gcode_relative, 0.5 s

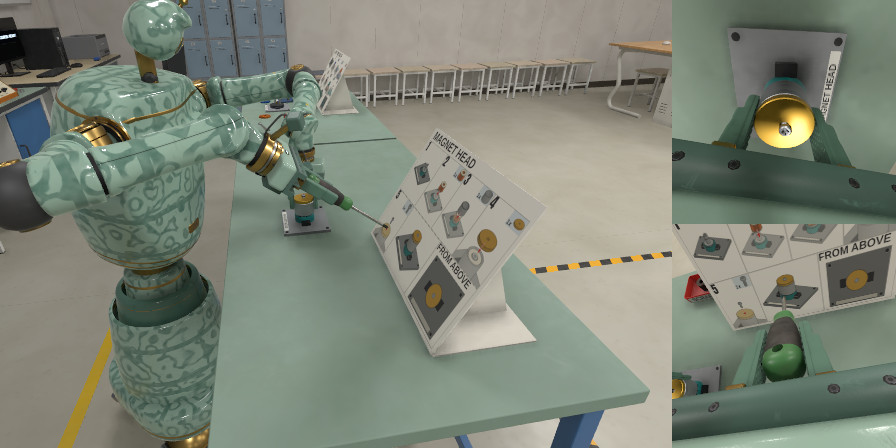R 596 -257 220, 70 35 -62, 39 -92 -9, 32. L 474 25 53, -1 1 -100, -99 -15 1, 52. Base. Camera 739 -954 540, -16 86 -48, 99 17 -2

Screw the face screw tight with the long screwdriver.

T1 G91 G1 X0.0 Y0.0 Z0.0 A0.0 B0.0 C0.0 S0.0
T2 G91 G1 X-0.7 Y0.4 Z-2.6 A0.2 B-0.2 C-0.3 S71.6
